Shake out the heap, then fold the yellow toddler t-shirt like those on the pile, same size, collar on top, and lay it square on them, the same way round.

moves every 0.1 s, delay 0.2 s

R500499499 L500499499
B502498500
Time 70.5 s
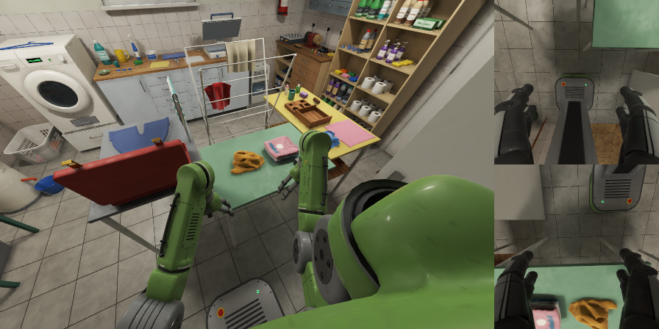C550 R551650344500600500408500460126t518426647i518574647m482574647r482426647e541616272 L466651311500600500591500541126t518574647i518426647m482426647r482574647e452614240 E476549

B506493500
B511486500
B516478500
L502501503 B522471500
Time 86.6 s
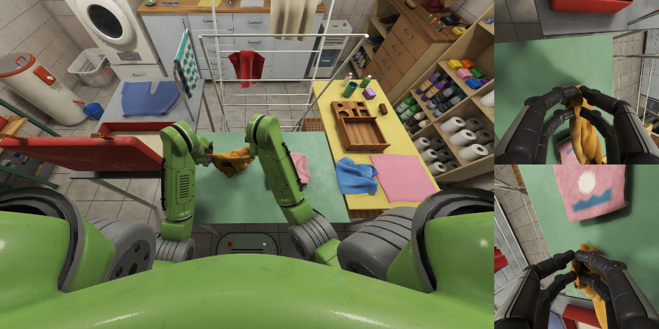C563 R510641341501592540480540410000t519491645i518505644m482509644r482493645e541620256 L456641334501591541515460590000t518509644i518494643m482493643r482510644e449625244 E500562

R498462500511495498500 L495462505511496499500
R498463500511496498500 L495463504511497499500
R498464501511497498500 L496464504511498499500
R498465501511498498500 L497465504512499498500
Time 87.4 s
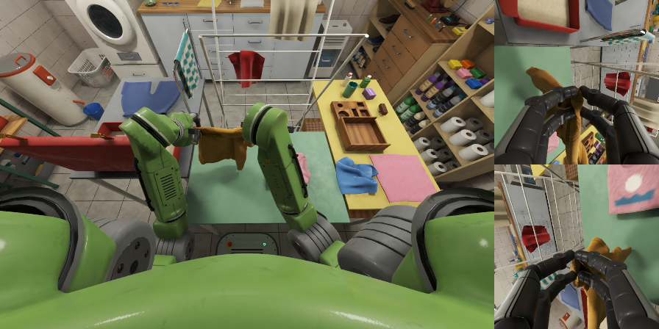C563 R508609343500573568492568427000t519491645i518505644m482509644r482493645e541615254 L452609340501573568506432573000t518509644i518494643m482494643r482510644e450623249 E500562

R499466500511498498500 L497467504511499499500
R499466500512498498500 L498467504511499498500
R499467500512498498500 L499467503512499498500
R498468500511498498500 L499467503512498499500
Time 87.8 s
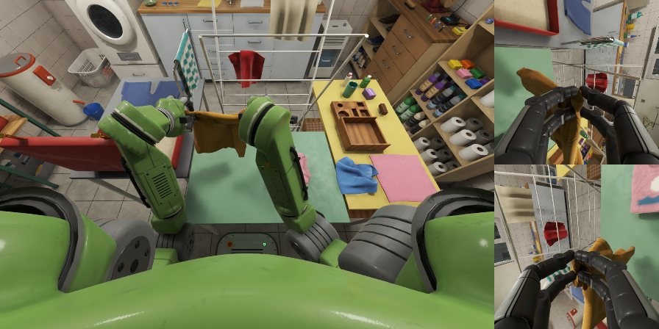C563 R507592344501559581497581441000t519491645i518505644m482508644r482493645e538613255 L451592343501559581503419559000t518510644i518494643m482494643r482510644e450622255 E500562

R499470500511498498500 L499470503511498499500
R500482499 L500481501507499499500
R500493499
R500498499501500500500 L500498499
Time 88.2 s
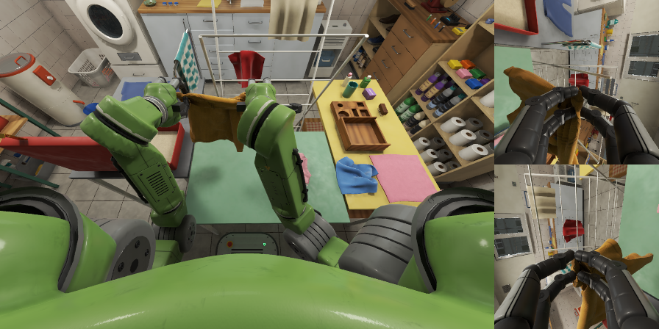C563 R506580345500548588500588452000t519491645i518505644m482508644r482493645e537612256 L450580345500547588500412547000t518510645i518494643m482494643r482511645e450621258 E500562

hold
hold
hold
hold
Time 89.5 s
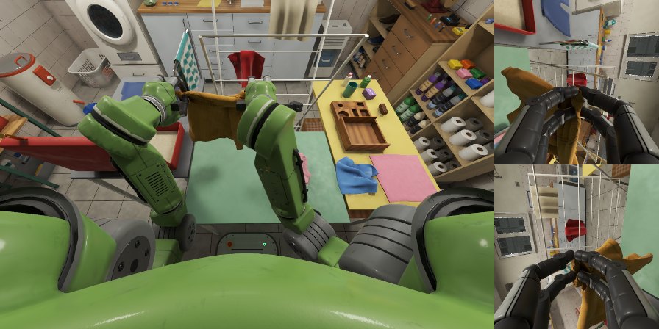C563 R506580345500547588500588453000t519491645i518505644m482508644r482492645e537612256 L450580345500547588500412547000t518510645i518494643m482494643r482511645e450621259 E500562

R502500499 L503500498
R508500499 L513506499499502499500
R516499498 L524513499497503499500e504503491
R520499498 L529516499497503498500
R520499498 L529516498497504498500
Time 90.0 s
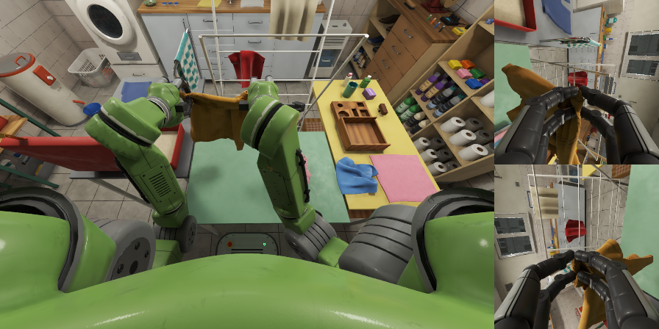C563 R509580345500547588500588453000t519491645i518505644m482508644r482493645e538613255 L455583345502549587500413549000t518510645i518494643m482494643r482511645e451622257 E500562

R518499499 L526514498497504498500
R516500499 L522514499496504498500
R513500499 L519513499496504498500
R511500499 L516511499497504498500
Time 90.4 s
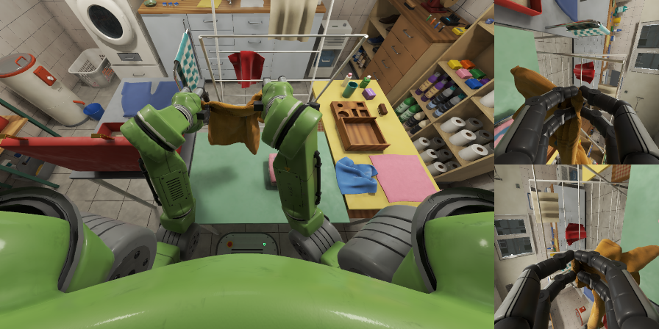C563 R517580345500547588500588453000t519491645i518505644m482508644r482493645e541615254 L466590345508553585500415553000t518510645i518494643m482494643r482511645e452624255 E500562

R509499499 L512509499497503498500
R505499498 L508508499497503498500t500481490i500524486m500524486r500472484
R503499498 L505507499497504498500t500485493i500519490m500519490r500477488
R501499499 L502506499497505498500t500487494i500517492m500517492r500480490
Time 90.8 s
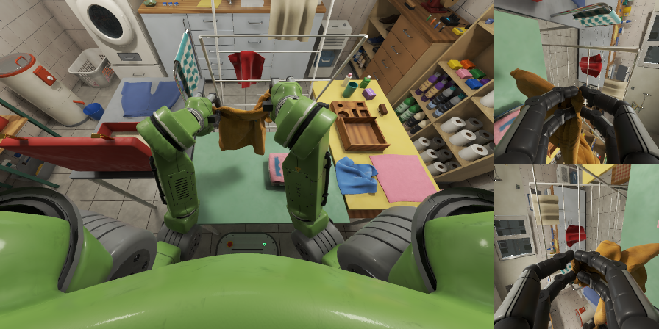C563 R520580345500547588500588453000t519491645i518505644m482508644r482493645e542615253 L472594345513556582501417556000t518510645i518494643m482494643r482511645e453625255 E500562

L501505499497505498500t500491496i500511495m500511495r500485493
L500504499497505498500t500500499i500499501m500499501r500497499
L500504499497505498500t500510501i500486503m500486503r500510501
L501503499497505498500t500506502i500489503m500490503r500506502
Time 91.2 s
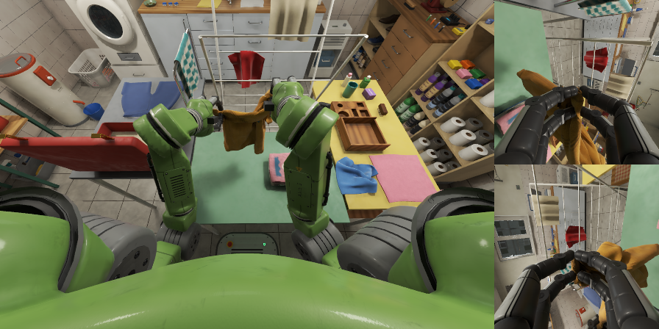C563 R521580345500547588500588453000t519491645i518505644m482508644r482493645e542615253 L473597345520559578503420560000t518510645i518494644m482493643r482511645e452625256 E500562

L501503499497504498500t500510502i500485503m500485503r500512502
L500504499497504498500t500504501i500494501m500494501r500505501
L500503499497505498500t500508500i500492500m500492500r500508500
L500502499497505498500t500502500i500498500m500499500r500501500
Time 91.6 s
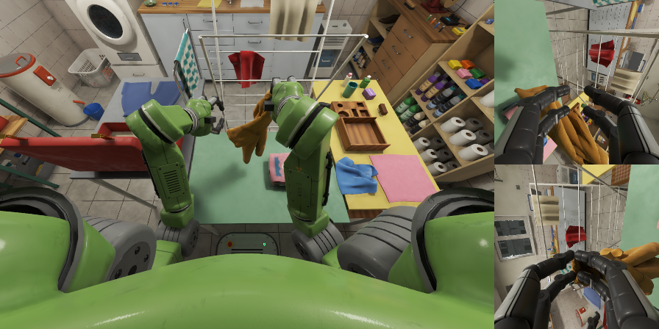C563 R521580345500547588500588453000t519491645i518505644m482508644r482493645e542615253 L474599345527562573504423564023t518520647i518480647m482480647r482520647e451624257 E500562

L499502499498505497500t500506500i500494500m500494500r500506500
L498502498499505496500t500502500i500498500m500498500r500502500
L497502496499505496500t500507500i500493500m500493500r500508500
L496502495499505496500t500501500i500498500m500498500r500502500
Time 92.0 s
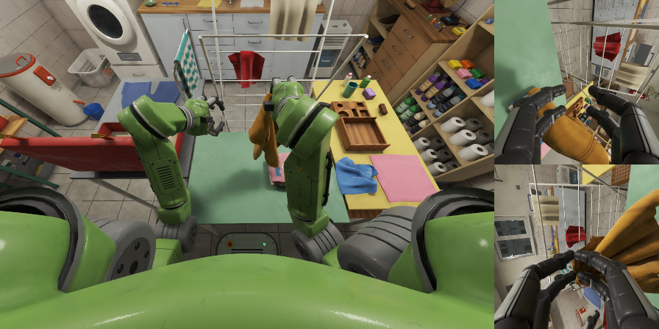C563 R521580345500547588500588453000t519491645i518505644m482508644r482493645e542615253 L473601345536563568506425566036t518526647i518474647m482474647r482526647e450624259 E500562

L495502494500505496500t500506500i500493500m500494500r500506500
L493502493500504496500t500502500i500498500m500498500r500502500
L492503492499504496500t500506500i500494500m500494500r500506500
L491502491499505496500t500501500i500498500m500498500r500502500
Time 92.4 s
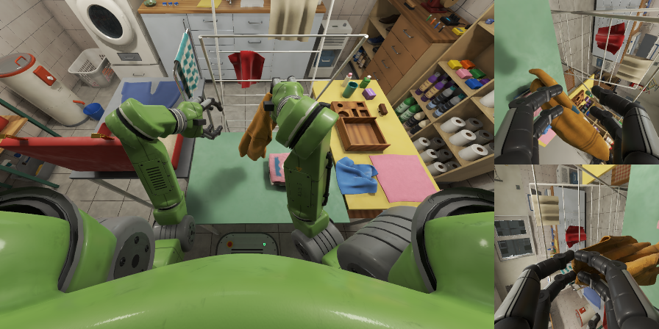C563 R521580345500547588500588453000t519491645i518505644m482508644r482493645e542615253 L472602343544562565507425566045t518531647i518470647m482470647r482530647e448626258 E500562

L491501491500505496500t500505500i500495500m500495500r500505500
L491501491499505496500t500502500i500498500m500498500r500502500
L490501491499505497500t500504500i500496500m500496500r500504500
L490500490499505497500m500497500
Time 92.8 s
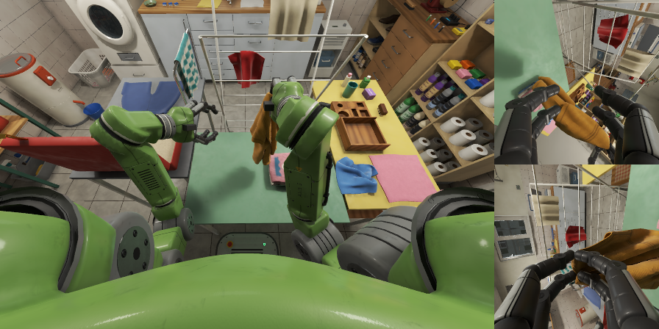C563 R521580345500547588500588453000t519491645i518505644m482508644r482493645e542615253 L468602339552559562506425566053t518535647i518465647m482466647r482535647e445632264 E500562

L494499492499504498500
L499499496499502499500
hold
hold
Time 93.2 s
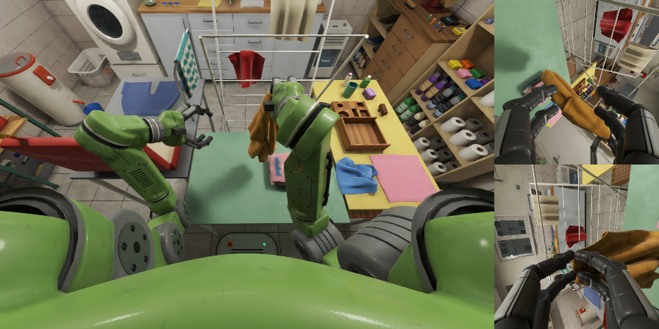C563 R521580345500547588500588453000t519491645i518505644m482508644r482493645e543615253 L465602336558557558507425566059t518538647i518463647m482463647r482537647e439638271 E500562

hold
hold
hold
hold
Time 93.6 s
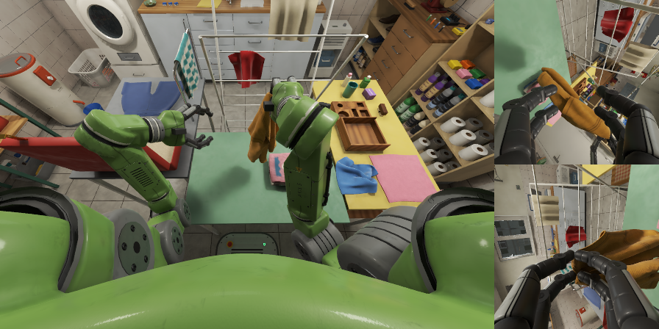C563 R521580345500547588500588453000t519491645i518505644m482508644r482493645e542615253 L465603336558557558507426566059t518538647i518463647m482463647r482537647e439638272 E500562

hold
hold
hold
hold
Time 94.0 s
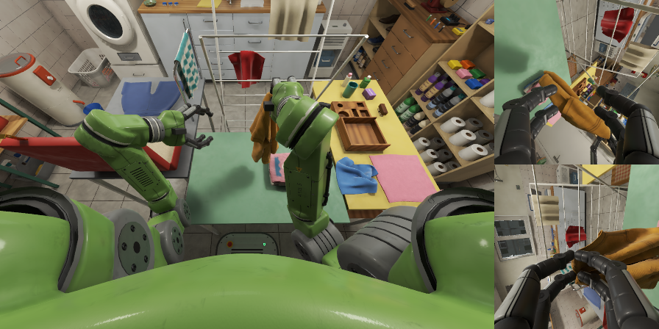C563 R521580345500547588500588453000t519491645i518505644m482508644r482493645e543615253 L465603336558557558507426567059t518538647i518463647m482463647r482537647e439638272 E500562

hold
hold
hold
hold
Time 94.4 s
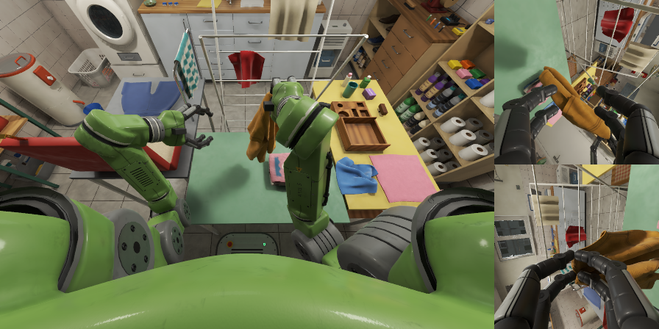C563 R521580345500547588500588453000t519491645i518505644m482508644r482493645e542615253 L465603336558557558507426567059t518538647i518463647m482463647r482537647e439638272 E500562

hold
hold
hold
hold
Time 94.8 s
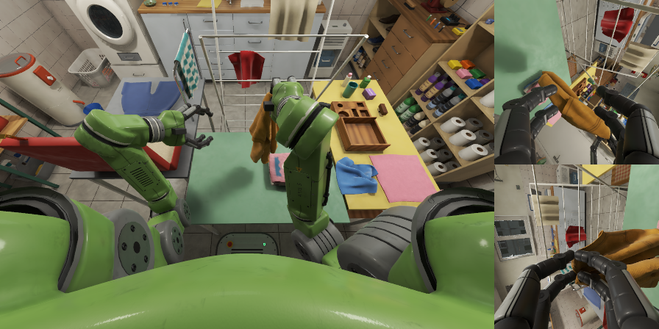C563 R521580345500547588500588453000t519491645i518505644m482508644r482493645e542615253 L465603336558557558507426567059t518538647i518463647m482463647r482537647e439638272 E500562

hold
hold
hold
hold
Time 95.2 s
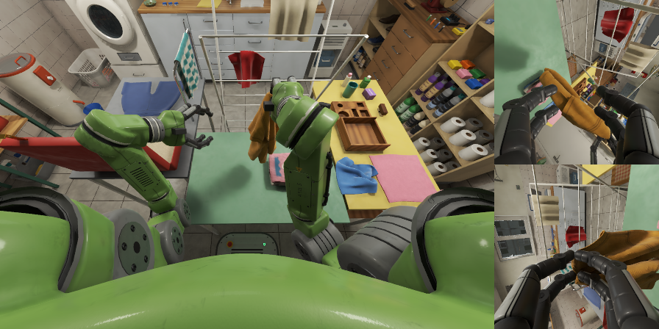C563 R521580345500547588500588453000t519491645i518505644m482508644r482493645e543615253 L465603336558557558507426567059t518538647i518463647m482463647r482537647e439638272 E500562

hold
hold
hold
hold
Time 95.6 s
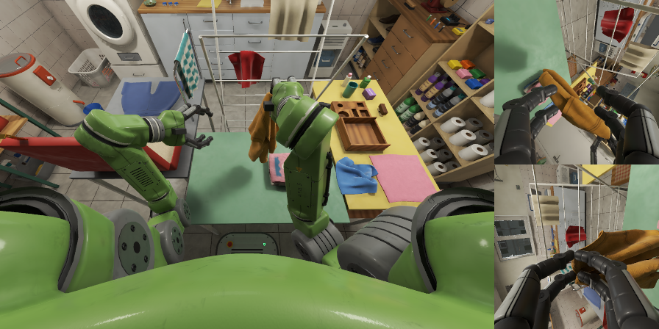C563 R521580345500547588500588453000t519491645i518505644m482508644r482493645e542615253 L465603336558557558507426567059t518538647i518463647m482463647r482537647e439638272 E500562

hold
hold
hold
hold
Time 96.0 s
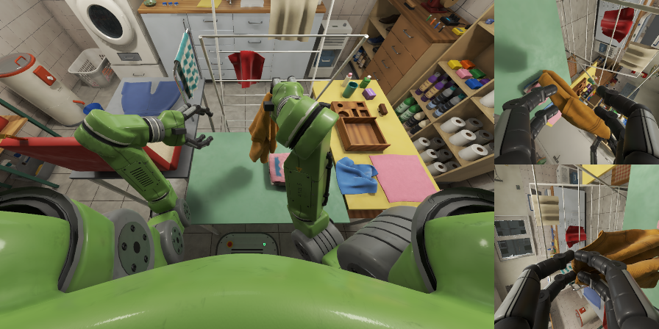C563 R521580345500547588500588453000t519491645i518505644m482508644r482493645e543615253 L465603336558557558507426567059t518538647i518463647m482463647r482537647e439638272 E500562

hold
hold
hold
hold
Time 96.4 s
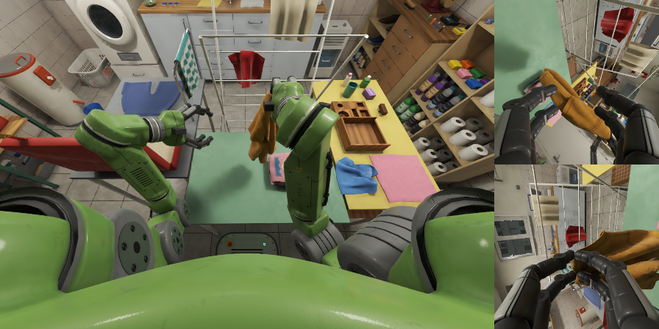C563 R521580345500547588500588453000t519491645i518505644m482508644r482493645e542615253 L465603336558557558507426567059t518538647i518463647m482463647r482537647e439638272 E500562

hold
hold
hold
hold
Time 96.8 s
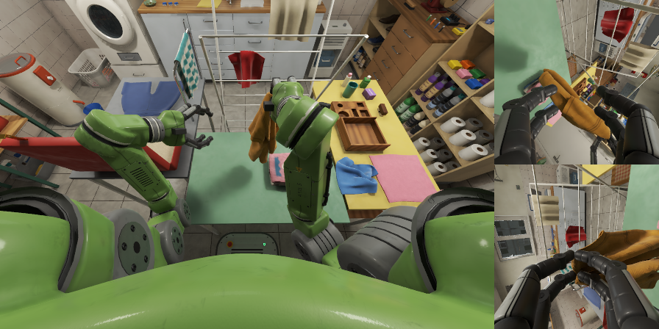C563 R521580345500547588500588453000t519491645i518505644m482508644r482493645e542615253 L465603336558557558507426567059t518538647i518463647m482463647r482537647e439638272 E500562

hold
hold
hold
hold
hold
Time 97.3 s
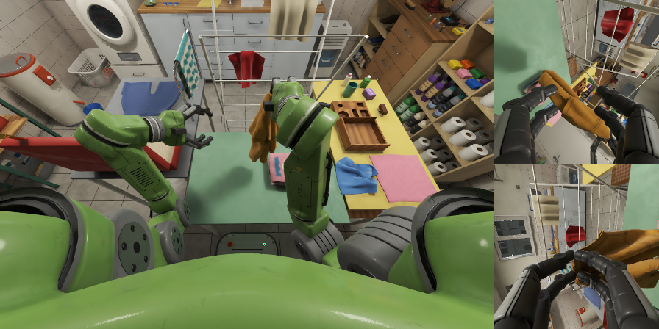C563 R521580345500547588500588453000t519491645i518505644m482508644r482493645e542615253 L465603336558557558507426567059t518538647i518463647m482463647r482537647e439638272 E500562

hold
hold
hold
hold
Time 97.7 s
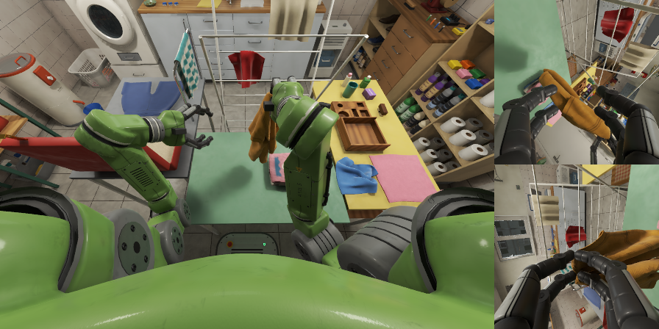C563 R521580345500547588500588453000t519491645i518505644m482508644r482493645e542615253 L465603336558557558507426567059t518538647i518463647m482463647r482537647e439638272 E500562

hold
R497499502500503505500e495501507 L502502502503497504500
R494500507499507510500e490503516 L504505505506494508500e513504490
R493500509499508512500 L505506507507493510500e516503484
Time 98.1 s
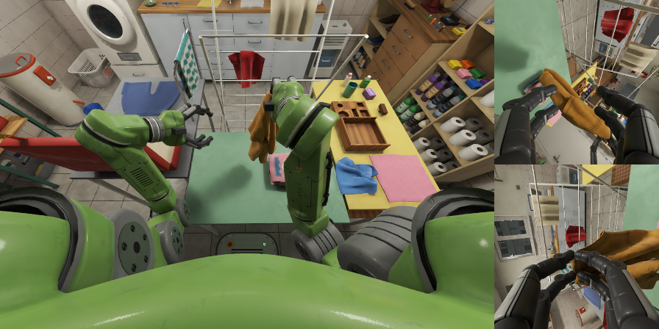C563 R521580345500547588499588453000t519491645i518505644m482508644r482493645e543615253 L465603336557557559507425566059t518538647i518463647m482463647r482537647e439638272 E500562

R493499508499508513500 L504506507507493510500
R493500508499507513500 L504506505507493510500
R492500508500507512500 L505505505507492510500
R492499508500508512500 L505504505507492510500
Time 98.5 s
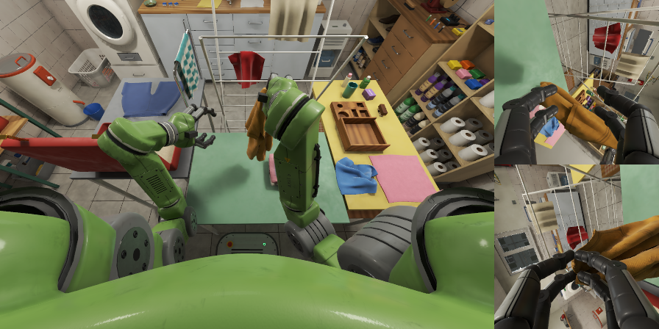C563 R517581349502549587477585453000t519491645i518505644m482508644r482493645e539616259 L466606340542558569512421560059t518538647i518463647m482462647r482537647e445640267 E500562

R493499508499508513500 L506505504507493510500
R493500508499507513500 L506505503508493509500
R493500508499507512500 L506504501507493507500
R492499508500507512500 L505503500504493499500
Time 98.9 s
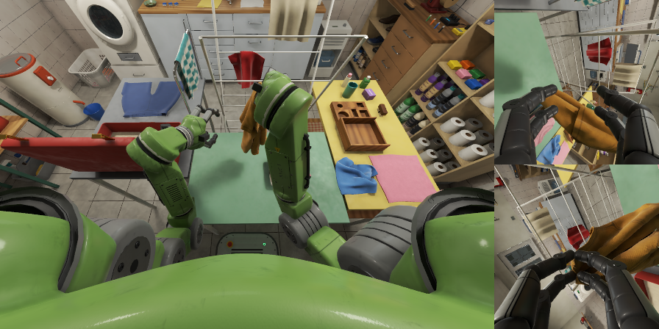C563 R514581353503550587456578456000t519491645i518505643m482508644r482493645e535615264 L468609343525556579518417553059t518538647i518463647m482462647r482537647e450642260 E500562

R492499508500508513500 L505502501501492489500
R493500508499508513500 L505503501500492483500
R493500509499507512500t500523487 L506504501500493482500
R493499508499507512500 L506504501500493482500
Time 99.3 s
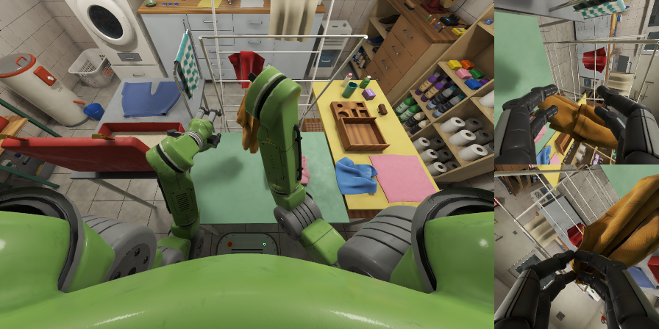C563 R511581358503551586438568461000t519491645i518504643m482508644r482493645e532614269 L470610344519551584507414551059t518538647i518463647m482462647r482537647e451643252 E500562

R493499508499508513500 L507502501500493483500
R493500508500508513500 L507503500500493483500
R493499508500507512500 L507503500499493483500
R493499508499507512500 L507502500499493483500
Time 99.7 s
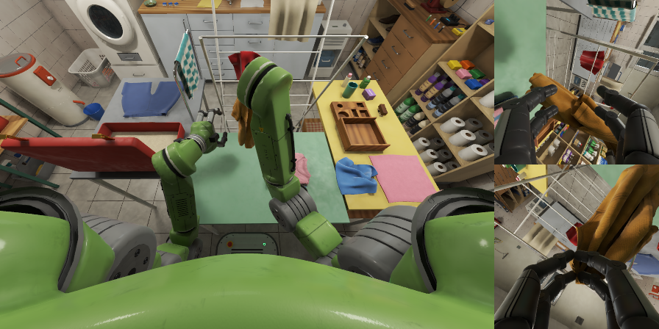C563 R507581362503554584420552470000t519491646i518504643m482508644r482493645e528612274 L473612345523546586475417550059t518538647i518463647m482462647r482537647e450644245 E500562

R493499508499507512500 L508503500500492483500
R493500508500508513500 L509503500500492482500
R493500508500508513500 L509502500500493482500
R493499508499507512500 L509503499500493483500
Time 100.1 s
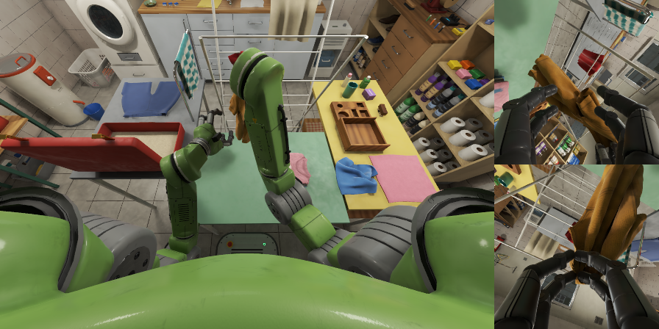C563 R504581366503555583410538477000t519491645i518504643m482508644r482493645e526611277 L476613346524541588452426547059t518538647i518463647m482462647r482537647e449644241 E500562

R493499508499507512500 L509503499499493483500
R493499508499508513500 L510502500499493483500
R493499508499508513500 L510501500500492483500
R494499508500507512500 L511502499500492483500
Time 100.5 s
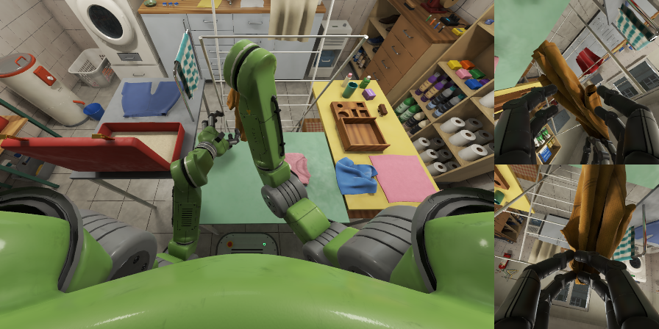C563 R500582371502557582402518490000t519491645i518504643m482508644r482493645e523609282 L480615346524535591427445541059t518538647i518463647m482462647r482537647e447645236 E500562

R494500508500507512500 L511502499500493483500
R493499508500507513500i500473483 L511501500499493482500
R493500507499507512500r500532479 L511501499499493482500
R496499504500504507500 L512501499500493483500
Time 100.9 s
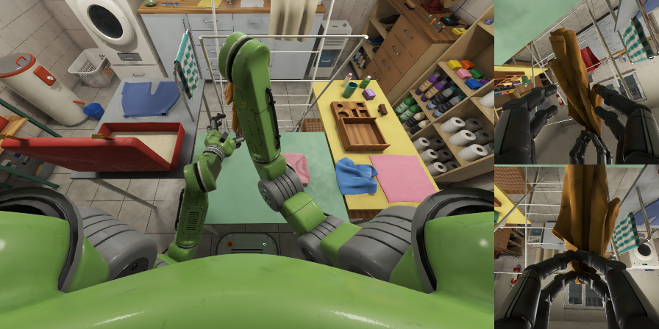C563 R497582374501558581400502499000t518492645i518504643m482508644r482493645e521608285 L484615346522530593413463532059t518538647i518463647m482462647r482537647e445645234 E500562

R499499500i500472482 L512501499500493483500
R501499498500500501500 L513500499499493483500
L512499498499493484500
R501499499500500500500 L508500498500496490500
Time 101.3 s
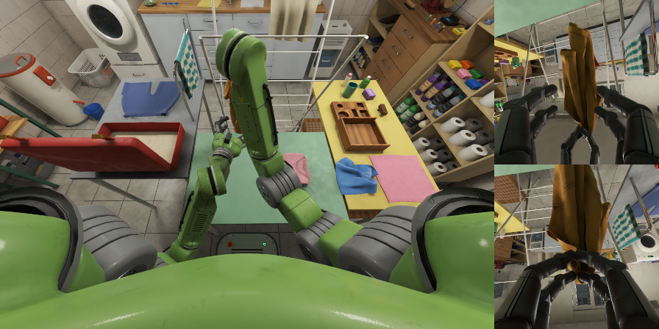C563 R496582376500558581400493505000t519492645i518504643m482508644r482493645e520608287 L489616347519526595403488522059t518538647i518463647m482462647r482537647e444645234 E500562

hold
Le498493498
L500499499500500500500
hold
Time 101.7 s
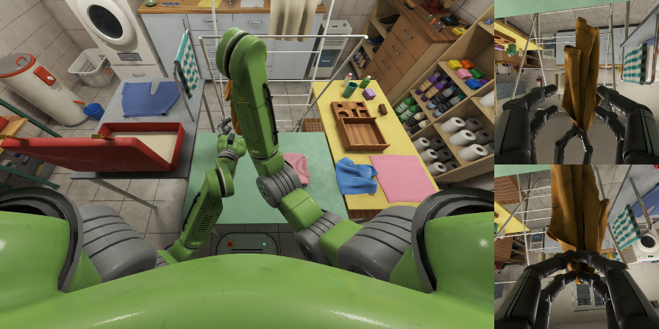C563 R496582376500559581400493505000t519492645i518504643m482508644r482493645e520608287 L491616347517524596402500518059t518538647i518463647m482462647r482537647e444645236 E500562

hold
hold
R501499498
hold
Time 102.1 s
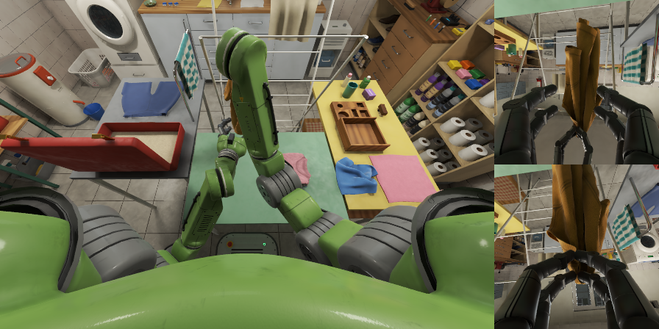C563 R496582376500559581400493505000t519492645i518504643m482508644r482493645e520608287 L491616347517524596402500518059t518538647i518463647m482462647r482537647e444645236 E500562

R501499498
hold
hold
hold
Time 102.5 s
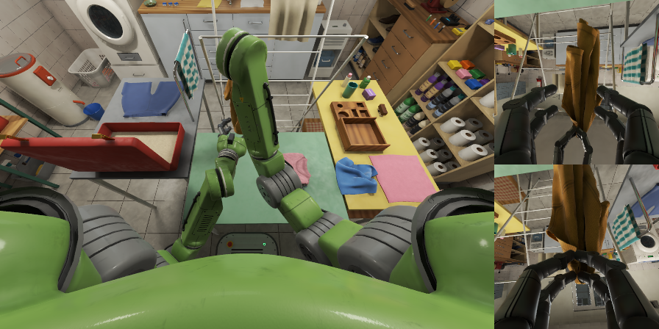C563 R496582376500559581400493505000t519492645i518504643m482508644r482493645e520608287 L491616347517524596402500518059t518538647i518463647m482462647r482537647e444645236 E500562

hold
hold
hold
hold
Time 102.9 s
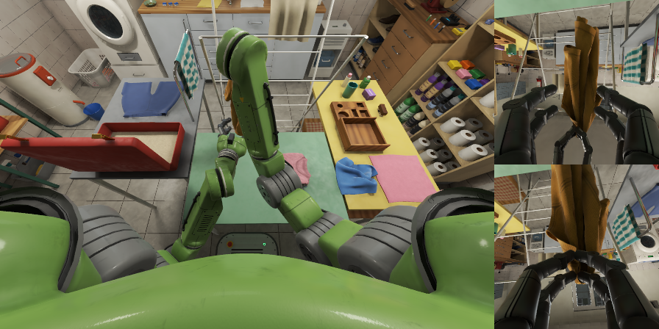C563 R496582376500559581400493505000t519492645i518504643m482508644r482493645e520608287 L491616347517524596402500518059t518538647i518463647m482462647r482537647e444645236 E500562

hold
hold
hold
hold
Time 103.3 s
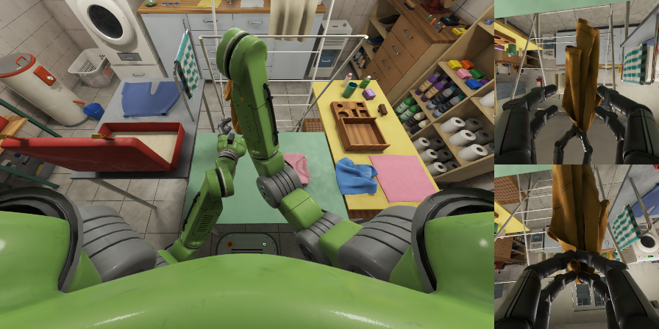C563 R496582376500559581400493505000t519492645i518504643m482508644r482493645e520608287 L491616347517524596402500518059t518538647i518463647m482462647r482537647e444645236 E500562

hold
hold
hold
hold
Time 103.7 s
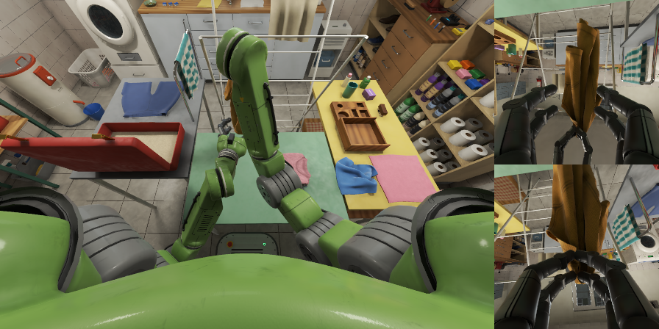C563 R496582376500559581400493505000t519492645i518504643m482508644r482493645e520608287 L491616347517524596402500518059t518538647i518463647m482462647r482537647e444645236 E500562

hold
hold
hold
hold
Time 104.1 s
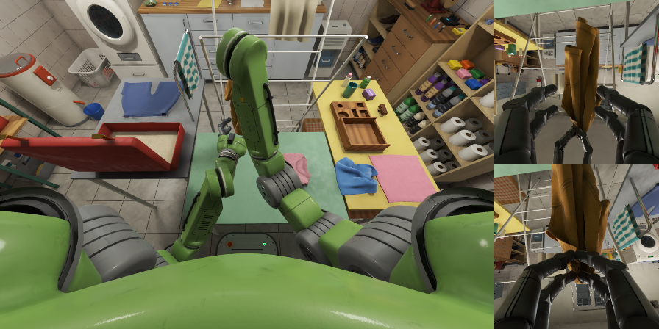C563 R496582376500559581400493505000t519492645i518504643m482508644r482493645e520608287 L491616347517524596402500518059t518538647i518463647m482462647r482537647e444645236 E500562

hold
hold
hold
hold
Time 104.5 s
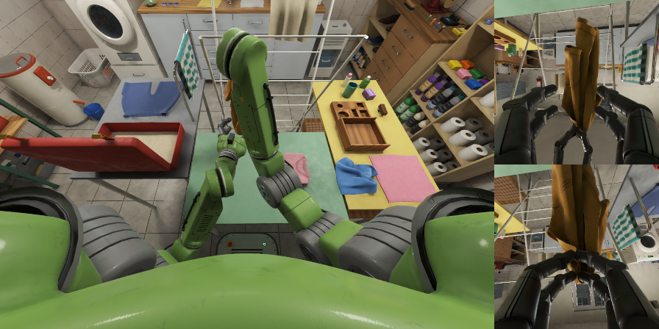C563 R496582376500559581400493505000t519492645i518504643m482508644r482493645e520608287 L491616347517524596402500518059t518538647i518463647m482462647r482537647e444645236 E500562

hold
hold
hold
hold
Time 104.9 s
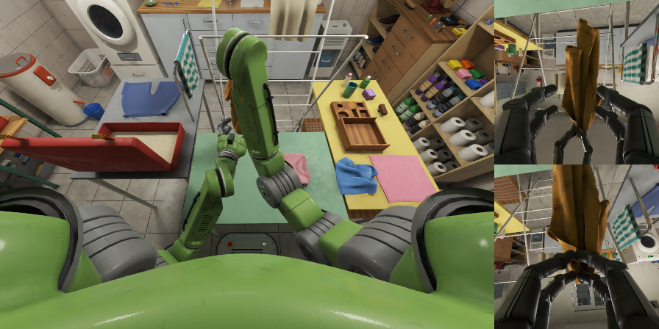C563 R496582376500559581400493505000t519492645i518504643m482508644r482493645e520608287 L491616347517524596402500518059t518538647i518463647m482462647r482537647e444645236 E500562

hold
hold
hold
hold
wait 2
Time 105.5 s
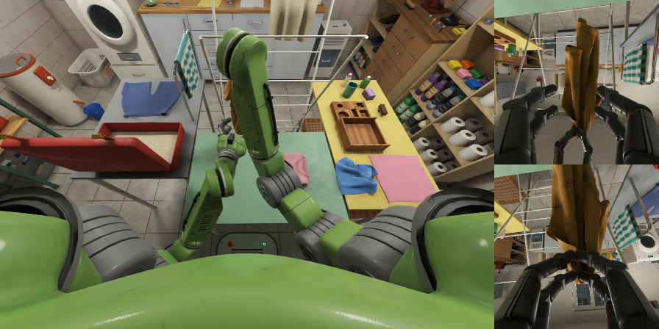C563 R496582376500559581400493505000t519492645i518504643m482508644r482493645e520608287 L491616347517524596402500518059t518538647i518463647m482462647r482537647e444645236 E500562

hold
hold
R500500498500504503500
R500500499499507505500
R500500499499509506500
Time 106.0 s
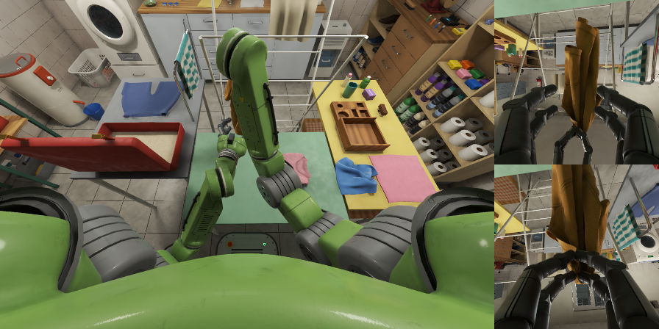C563 R496582376500559581401491507000t519492645i518504643m482508644r482493645e520608287 L491616347517524596402500518059t518538647i518463647m482462647r482537647e444645236 E500562

R500500499499509507500
R500501499499509507500m500469481
R501500499500508506500
R501500498500508506500
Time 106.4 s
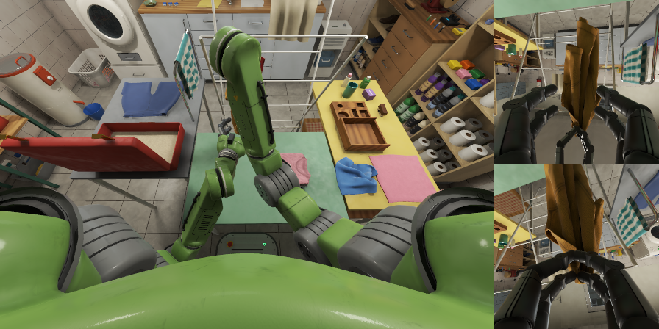C563 R496583376505561579404482520000t519493645i518502642m482508644r482493645e518606288 L491616347517524596402500518059t518538647i518463647m482462647r482537647e444645236 E500562

R501500498499509507500
R500500499499509507500
R500500499499508506500
R500500499499508506500
